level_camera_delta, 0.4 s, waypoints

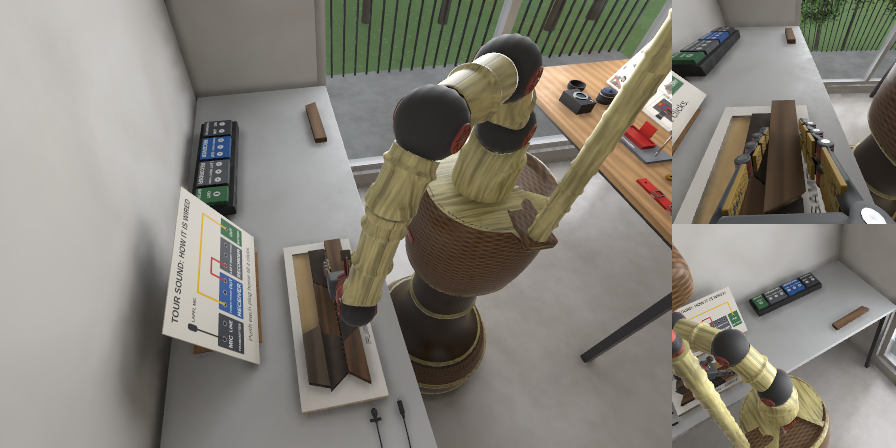R 6 875 582, -14 59 80, 98 -2 19, 48. Base. Camera 960, 0 77 64, 100 0 0

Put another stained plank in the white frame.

R500509499500500500491
